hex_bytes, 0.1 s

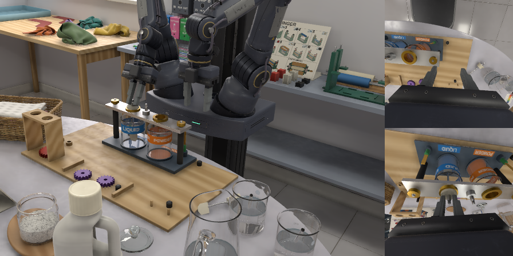R -178 472 1259, -21 87 -45, 90 0 -43, 17. L 32 414 1104, 0 100 0, 81 0 -59, 58. Base. Camera 1385, 2 41 91, 100 -5 0

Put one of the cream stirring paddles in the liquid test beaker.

7BF7D877980A81D816D817F586285484086670E7F3800800800
